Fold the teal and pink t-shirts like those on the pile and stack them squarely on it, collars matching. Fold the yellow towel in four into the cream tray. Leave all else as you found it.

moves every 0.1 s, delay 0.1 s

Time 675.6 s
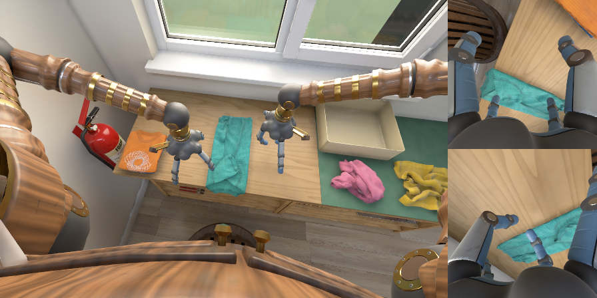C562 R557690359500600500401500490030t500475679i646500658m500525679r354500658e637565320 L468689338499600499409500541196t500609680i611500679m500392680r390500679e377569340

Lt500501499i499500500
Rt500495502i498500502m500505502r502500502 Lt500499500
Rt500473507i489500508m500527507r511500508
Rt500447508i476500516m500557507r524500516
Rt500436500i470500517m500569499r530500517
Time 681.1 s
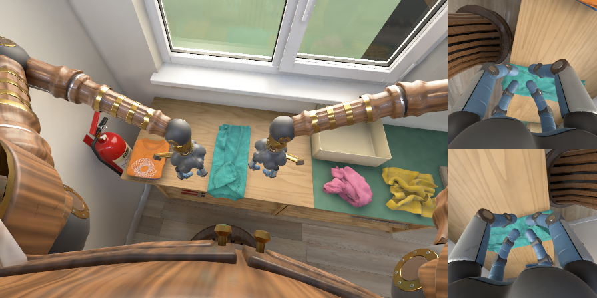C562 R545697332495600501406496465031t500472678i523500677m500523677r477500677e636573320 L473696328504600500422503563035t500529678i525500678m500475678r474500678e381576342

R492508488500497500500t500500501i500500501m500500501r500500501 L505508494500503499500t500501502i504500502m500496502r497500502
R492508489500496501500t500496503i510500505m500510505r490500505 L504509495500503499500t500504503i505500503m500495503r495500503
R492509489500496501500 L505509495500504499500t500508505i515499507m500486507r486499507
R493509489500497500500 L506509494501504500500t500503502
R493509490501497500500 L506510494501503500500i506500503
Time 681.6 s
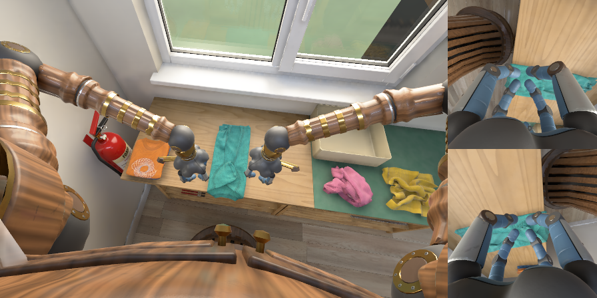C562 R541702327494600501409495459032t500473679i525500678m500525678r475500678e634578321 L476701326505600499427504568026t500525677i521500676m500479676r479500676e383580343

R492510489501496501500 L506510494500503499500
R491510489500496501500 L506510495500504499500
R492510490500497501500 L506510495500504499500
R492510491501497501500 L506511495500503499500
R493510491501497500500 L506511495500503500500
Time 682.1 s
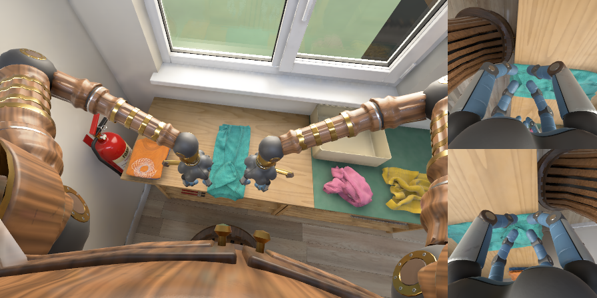C562 R537708322493600501412495453034t500473679i527500679m500526679r473500679e630584323 L479707324507600499432505573034t500527679i527500679m500474678r474500678e387585344

R493510491500497500500 L505510495500503500500
R492510491500497501500 L505510495501503499500
R493510492500497501500 L505510496501503499500
R493510492500497500500 L506510496
R493509493501497500500 L506510495500502500500
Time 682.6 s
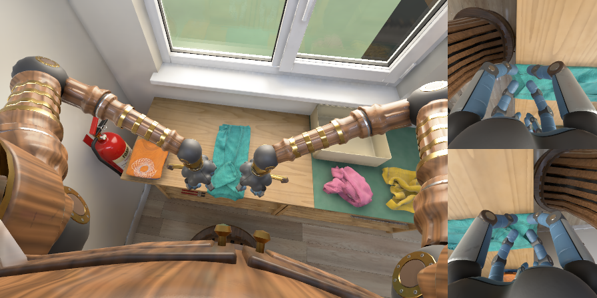C562 R532714317492600501415494448034t500473679i527500679m500526679r473500679e626591324 L482714322508600500436505577034t500527679i527500679m500474678r474500678e391592345

R494508493501498501500 L505509496500503500500
R495508493500498501500 L504508496500503499500
R495508494500498500500 L504508496500502499500
R495507495500498500500 L504507497
R496507495 L503506498500501500500
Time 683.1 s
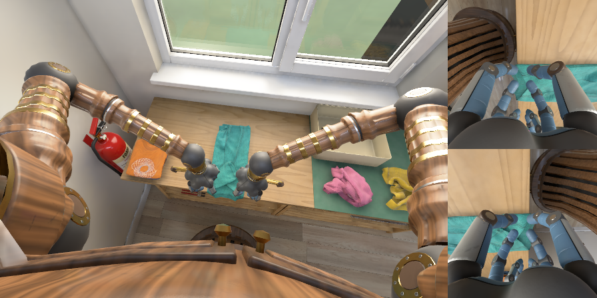C562 R529719314492600501417494444034t500473679i527500679m500526679r473500679e623595324 L485719320508600499440506579034t500527679i527500679m500474678r474500678e394595345

R496506495500499501500 L503506497500502500500
R497505496 L503505497
R498503497501499500500 L503504498501501500500
R498502498 L502503498
R498502498500499500500 L501502498
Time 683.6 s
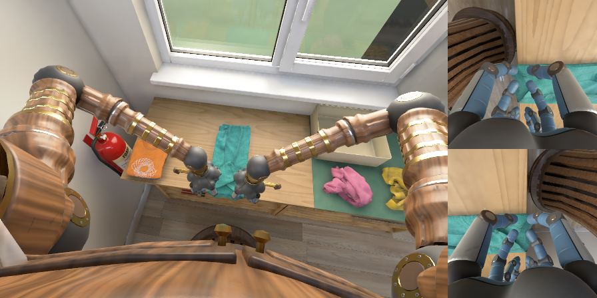C562 R527722313491600502419494442034t500473679i527500679m500526679r473500679e621599324 L487722319508600499442506581034t500527679i527500679m500474678r474500678e396598345

hold
L500500499
hold
hold
R501502499 L500502500
R501506500 L500505500
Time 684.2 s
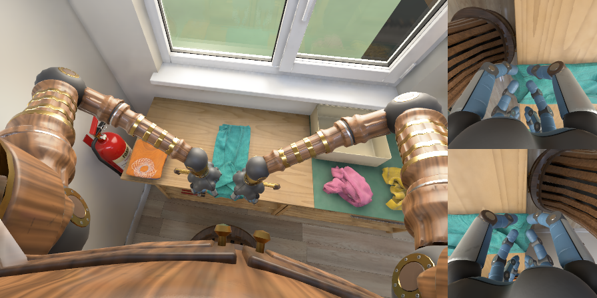C562 R526723313491600501419494442034t500473679i527500679m500526679r473500679e620599324 L487723319508600499442505581034t500527679i527500679m500474678r474500678e396598345

R501510501500500499500e494503502 L499509500
R502512501e492503503 L499513501500501501500
R501514500500500498500e492506502 L500514500500501502500
R500514499 L501513499500500502500
R500510499500500499500 L501510499
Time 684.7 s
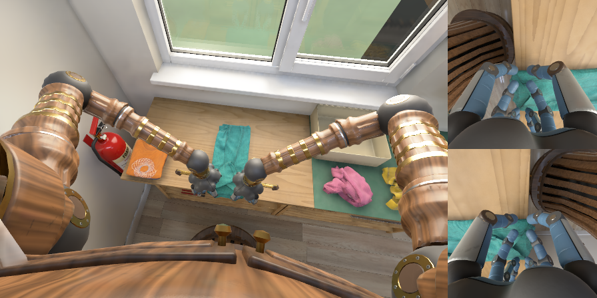C562 R527730313494600501419495442034t500473679i527500679m500526679r473500679e618602325 L486729320506600499442505581034t500527679i527500679m500474678r474500678e399601345

R501506499500500499500 L501507499
R501503499 L500503499
hold
Lr499500501
hold
Rt500503500i497500500m500497500r502500500 Lt500497500i497500500m500502500r501500501
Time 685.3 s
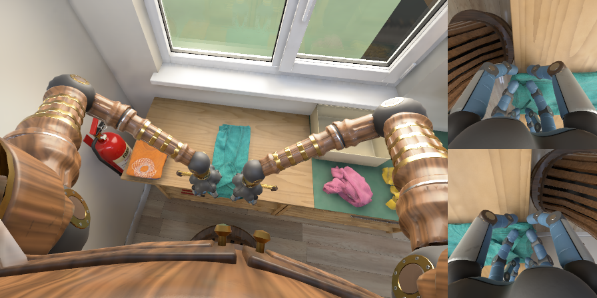C562 R527732314494600501419496442034t500473679i527500679m500526679r474500679e616604325 L486732320506600499442504581034t500527679i527500679m500474678r474500678e400604345

R500501499t500505500i495500500m500495500r504500500 L501501499500500501500t500495500i494500500m500504501r504500501
R499501499t500505500i494500500m500494500r504500500 Lt500495500m500504500
R499501499t500505500i494500500m500494500r504500501 L501501499t500495500i494500500m500505500r505500500
R499501499t500505500i494500500m500494500r504500501 L501501499t500495500i494500500m500506500r505500500
Rt500505500i494500499m500494499r504500500 Lt500495500i494500499m500505500r505500500
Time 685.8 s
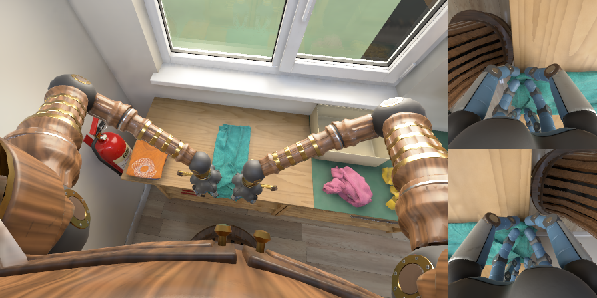C562 R526732314494600501419496442020t500480679i519500679m500520680r479500679e616604325 L487732320506600499442504581021t500519679i519500680m500479679r480500679e400604345

R499501499t500505500i494500499m500493499r505500500 L501501498t500495500i493500499m500506500r504500500
Rt500505500i494500500m500493499r500501500 Lt500495500i494500499m500506499r499500500
R499502499t500505500i495500500m500494500r499500500 L502501499t500495500i495500500m500507499r499500500
Rt500506499i494500499m500494499 Lt500494500i494500500m500507499
R499501499t500506499i493500499m500493499 L502501499t500493499i494499499m500507499
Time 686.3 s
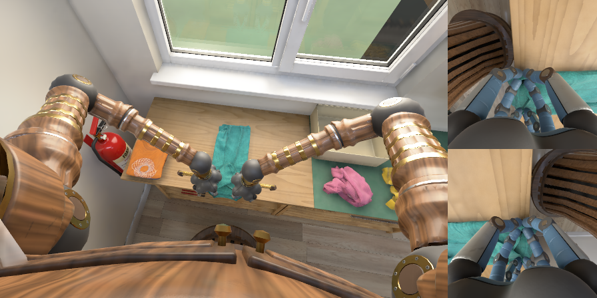C562 R526732314495600501419496442007t500487680i513499680m500513680r481499678e615604325 L488732320505600499442504581009t500513680i513501680m500485680r482500678e401604346

Rt500506499i493501499m500497498 Lt500492499i492499500m500502499
R499502500t500506497i491501495m501490495r506501498 L502502500t500492499i497498498m500501498
Rt500516490i476501485m501475485r521501489 Lt500491499
Rt500525483i464501473m501462473r533501479 Lt500486493i480499489m501520490r514500493
Rt500527481i461501469m501459469r535500475 Lt500479485i465501479m500534480r527501484
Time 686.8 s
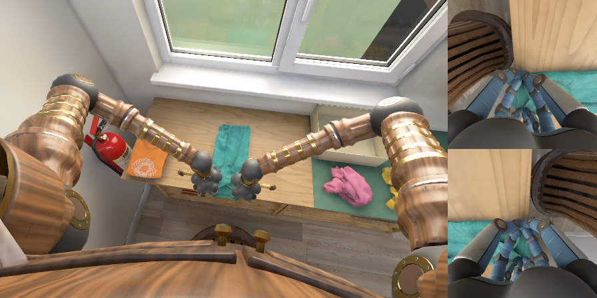C562 R526732314495600501419496442001t500490679i511498680m499511680r483500678e615604326 L488732321505600499442503581004t500507682i513499681m500483681r481499679e402604346

Lt500472478i455501468m501544469r536501475
Li454500468
Rm501461470 Li455499469m503541469
hold
L502503500i455500467
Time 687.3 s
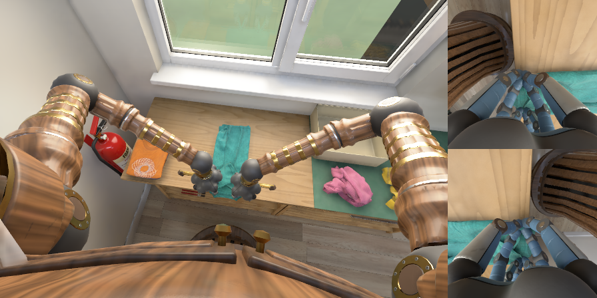C562 R525732314495600501419496442001t500491679i511498680m499511680r483499678e615604326 L488732320505600499442504581000t500508680i510500682m496488681r486498677e402604346

hold
hold
R500498499 L501500499501500499500
R500494498 L501496498
R500488497500500501500 L501489497500500498500
R500484496500500502500 L500484496
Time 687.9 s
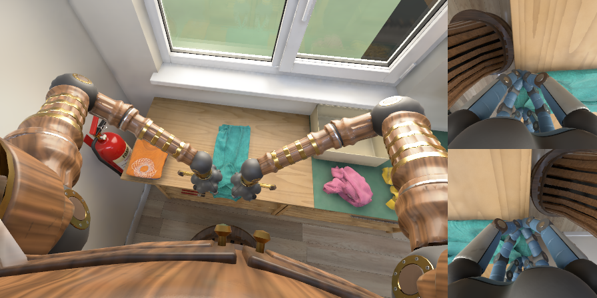C562 R525730314494600501419496442001t500491679i511498680m499511680r483499678e615603325 L488730320506600499442504581000t500508680i510500682m496488680r486498677e401604346

R500482494500502501500 L499482494499498499500
R500482494500504500500 L499482494499496500500
R499483495499504500500 L499483495499495500500
R499484495498504501500 L500484495499496500500
R500487495499504500500 L500487496499497500500
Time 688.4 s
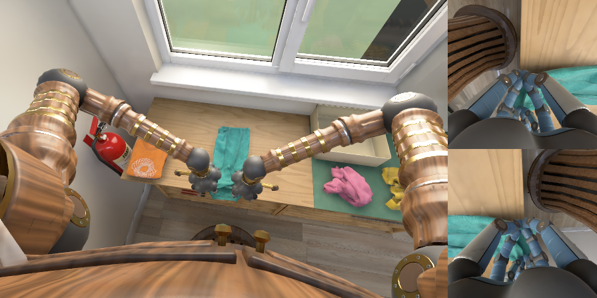C562 R525721312493600500416494446001t500491679i511498680m499511680r483499678e619600325 L488721318507600498437506578000t500508680i510500682m496488680r486498677e397599345

R500491496 L500491496499498501500
R500496497500501500500 L500496497
R500499499
hold
hold
hold
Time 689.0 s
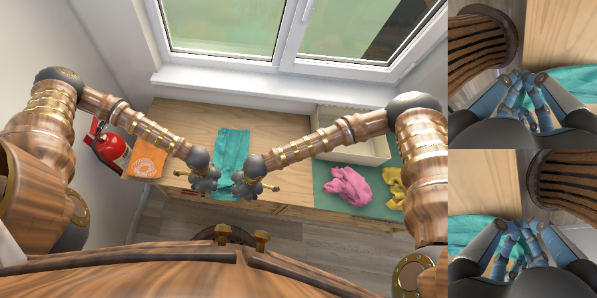C562 R525718310493600500414494449001t500491679i511498680m499511680r483500678e620599324 L487718316506600497435506576000t500508680i510500682m496488680r486498677e396598345

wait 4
R500495499499503501500 L500494499499497499500
R500489499498506501500 L500489499498493499500
R501484499497509501500 L500484500497491500500
R501482500497511502500 L500482501497489500500
R501480502496513503500e515492493 L500480501496487499500
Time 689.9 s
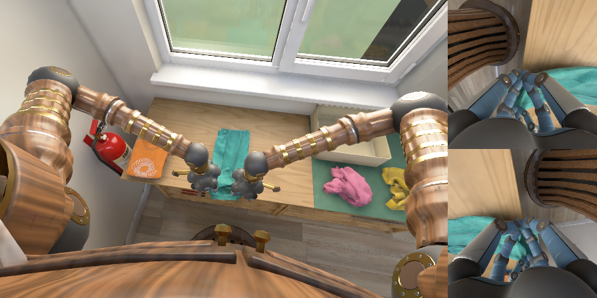C562 R525712310491600497409491459001t500491679i511498680m499511680r483500678e625597322 L487712317508600495428509568000t500508680i510500682m496488680r486498677e391596344

R501479502495514502500 L501479502495486499500
R500479504495515502500 L500479504495485500500
R501481505495515501500 L500481505494485501500
R502482509494514500500 L502481508494486502500e494491500
R502482513493514500500 L503481513494486502500e498489502
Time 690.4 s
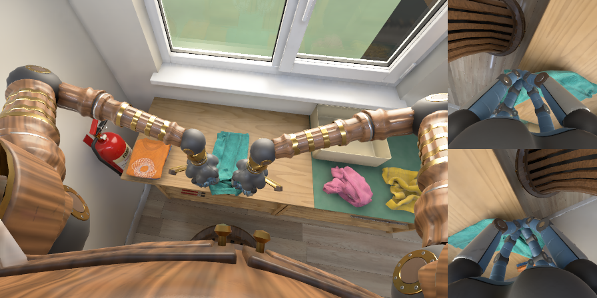C562 R525702313486599492402485483001t500491679i511498680m499511680r483500678e631595319 L487702319510599488413515547000t500508680i510500682m496488680r487498677e385593341

R503483516493514500500 L503483516494486502500
R503484518493514500500 L503485518494486503500
R503487518493514499500 L503487519494486503500
R504490519494513499500 L503490520494487503500
R504493521495512499500 L503493521495488503500
